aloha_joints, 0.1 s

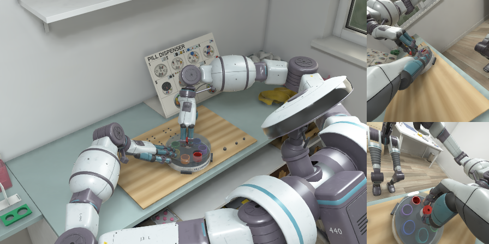R joints 128 38 -90 96 127 -79 -74, 675 -48 108, 1 1 -100, -62 79 0, 26, tips 21 35 154, 34 81 155, 9 82 154. L joints 106 54 -68 105 110 -71 -51, 684 156 52, 1 -5 -100, 10 99 -5, 35, tips 72 -128 92, 37 -177 119, 6 -190 126. Torso joints 279. Base. Camera -297 808 1147, 61 -52 -59, -65 -76 0
[1.854, 0.945, -1.194, 1.825, 1.917, -1.233, -0.898, 0.30, 0.072, -0.128, 0.092, 0.037, -0.177, 0.119, 0.006, -0.190, 0.126, 2.239, 0.671, -1.572, 1.676, 2.215, -1.377, -1.288, 0.22, 0.021, 0.035, 0.154, 0.034, 0.081, 0.155, 0.009, 0.082, 0.154, 0.279, 0.000, 0.000, 0.000]

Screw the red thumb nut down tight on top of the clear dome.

[1.872, 0.932, -1.218, 1.827, 1.876, -1.259, -0.866, 0.17, 0.072, -0.128, 0.092, 0.038, -0.177, 0.120, 0.006, -0.178, 0.138, 2.227, 0.624, -1.554, 1.623, 2.229, -1.498, -1.424, 0.19, 0.021, 0.035, 0.153, 0.034, 0.076, 0.155, 0.009, 0.083, 0.154, 0.279, 0.000, 0.000, 0.000]
